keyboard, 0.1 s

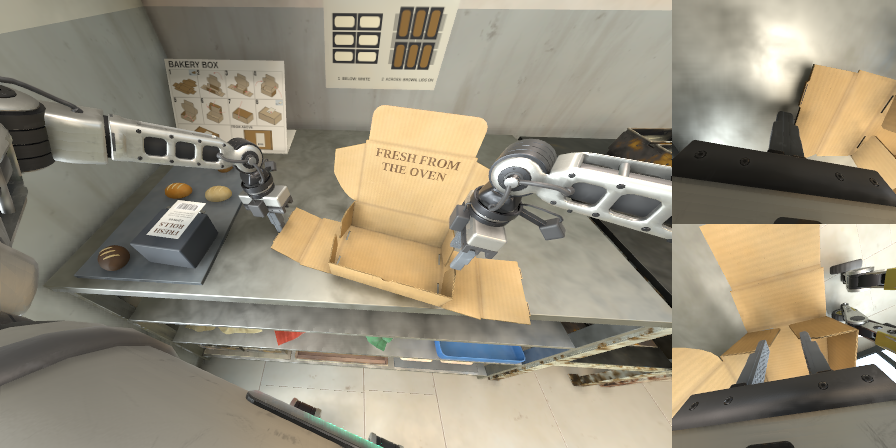R 249 388 261, -1 100 1, -32 1 -95, 44. L -147 459 394, 20 98 -7, 93 -21 -31, 0. Base. Head 19 49. Camera 479, 0 75 66, 100 0 0

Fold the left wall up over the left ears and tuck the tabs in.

L> d4 r7 s1 k1 l2
